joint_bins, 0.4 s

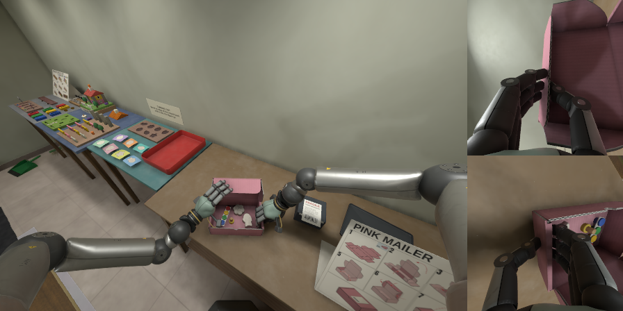R joints 83 45 -113 107 -45 -2 58, 464 -125 53, 1 37 -93, 0 93 37, 4, tips 0 -14 144, 23 8 147, 0 8 146, -23 7 147. L joints 45 45 -106 104 53 6 41, 536 31 197, 69 -70 18, 24 -1 -97, 0, tips 0 8 144, 23 -5 146, 0 -7 146, -23 -10 148. Torso joints 798. Base. Head 0 41. Camera 137 -1 733, 75 0 -66, 0 -100 0

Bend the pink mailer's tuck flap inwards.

128 128 128 128 128 128 128 0 128 127 128 128 128 127 128 128 128 128 128 128 159 156 128 182 71 65 182 0 128 128 128 128 127 128 128 128 128 128 129 127 128 128 128 128 128 128
